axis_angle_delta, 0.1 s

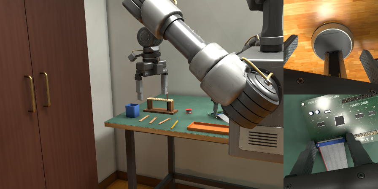R 371 -755 26, 13 -11 -98, -65 -76 0, 54. L 455 -46 288, 0 0 -100, -37 -93 0, 110. Camera -42 1032 556, 44 -87 -22, -90 -44 -4

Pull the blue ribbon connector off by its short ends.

right position: 0.0 0.0 -0.1; rotation: -0.04 -0.86 0.52 0.1
left position: 0.0 0.0 0.0
